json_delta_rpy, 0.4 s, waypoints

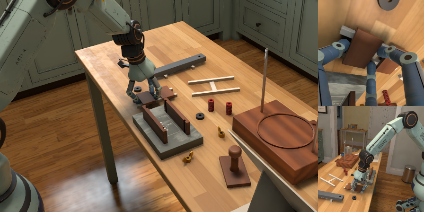R 448 343 25, 21 2 -98, 97 10 21, 44, tips 0 -49 147, 17 10 146, -17 11 146. Base. Camera 221 -783 779, 18 80 -57, 96 -27 -8

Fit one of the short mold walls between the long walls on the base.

{"arm": {"position": {"x": 0.0, "y": -0.3, "z": -1.1}, "rotation": {"roll": 0.0, "pitch": -0.6, "yaw": 0.0}, "grip": 0.07, "thumb": {"thumb_x": 0.0, "thumb_y": 20.8, "thumb_z": -4.1}, "index": {"index_x": -23.3, "index_y": -13.3, "index_z": -14.0}, "middle": {"middle_x": 23.4, "middle_y": -14.4, "middle_z": -14.0}}, "base": {"forward": 0.1, "left": -0.4, "turn_left": 0.0}}
